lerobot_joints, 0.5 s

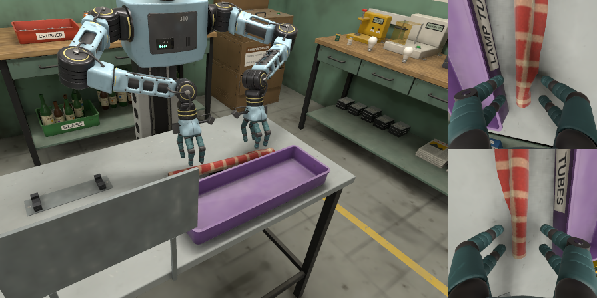R joints 78 38 -98 107 62 -75 80, 478 -116 74, 25 -2 -97, 96 -10 25, 57, tips 19 -37 131, 19 36 131, -19 36 131, -19 -37 131. L joints 81 41 -100 103 67 -69 63, 502 133 77, 24 -3 -97, -96 10 -24, 57, tips 19 37 131, 19 -36 131, -19 -37 131, -19 36 131. Torso joints 720. Base. Camera 1205 -506 673, -67 48 -56, 54 84 6
{"right_j1.pos": 78.1, "right_j2.pos": 37.9, "right_j3.pos": -97.8, "right_j4.pos": 106.9, "right_j5.pos": 61.6, "right_j6.pos": -75.2, "right_j7.pos": 80.2, "right_grip.pos": 51, "right_thumb_x.pos": 18.6, "right_thumb_y.pos": -37.0, "right_thumb_z.pos": 131.1, "right_index_x.pos": 18.6, "right_index_y.pos": 36.2, "right_index_z.pos": 131.2, "right_middle_x.pos": -18.6, "right_middle_y.pos": 36.4, "right_middle_z.pos": 131.0, "right_ring_x.pos": -18.6, "right_ring_y.pos": -36.8, "right_ring_z.pos": 131.3, "left_j1.pos": 81.3, "left_j2.pos": 40.5, "left_j3.pos": -100.0, "left_j4.pos": 103.3, "left_j5.pos": 66.7, "left_j6.pos": -69.2, "left_j7.pos": 62.5, "left_grip.pos": 51, "left_thumb_x.pos": 18.5, "left_thumb_y.pos": 36.5, "left_thumb_z.pos": 131.0, "left_index_x.pos": 18.6, "left_index_y.pos": -36.4, "left_index_z.pos": 131.2, "left_middle_x.pos": -18.6, "left_middle_y.pos": -36.7, "left_middle_z.pos": 131.3, "left_ring_x.pos": -18.6, "left_ring_y.pos": 36.3, "left_ring_z.pos": 131.2, "t1.pos": 719.8, "forward.pos": 0.0, "left.pos": 0.0, "turn_left.pos": 0.0}

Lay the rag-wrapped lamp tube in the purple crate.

{"right_j1.pos": 75.8, "right_j2.pos": 34.8, "right_j3.pos": -98.8, "right_j4.pos": 104.0, "right_j5.pos": 59.6, "right_j6.pos": -74.2, "right_j7.pos": 82.3, "right_grip.pos": 52, "right_thumb_x.pos": 18.6, "right_thumb_y.pos": -37.0, "right_thumb_z.pos": 131.1, "right_index_x.pos": 18.6, "right_index_y.pos": 36.9, "right_index_z.pos": 131.2, "right_middle_x.pos": -18.6, "right_middle_y.pos": 36.8, "right_middle_z.pos": 131.2, "right_ring_x.pos": -18.6, "right_ring_y.pos": -37.3, "right_ring_z.pos": 131.4, "left_j1.pos": 79.1, "left_j2.pos": 37.6, "left_j3.pos": -100.8, "left_j4.pos": 100.0, "left_j5.pos": 65.0, "left_j6.pos": -67.5, "left_j7.pos": 62.3, "left_grip.pos": 51, "left_thumb_x.pos": 18.5, "left_thumb_y.pos": 36.7, "left_thumb_z.pos": 131.0, "left_index_x.pos": 18.6, "left_index_y.pos": -36.7, "left_index_z.pos": 131.2, "left_middle_x.pos": -18.6, "left_middle_y.pos": -37.0, "left_middle_z.pos": 131.3, "left_ring_x.pos": -18.6, "left_ring_y.pos": 36.6, "left_ring_z.pos": 131.2, "t1.pos": 719.7, "forward.pos": 0.0, "left.pos": 0.0, "turn_left.pos": 0.0}
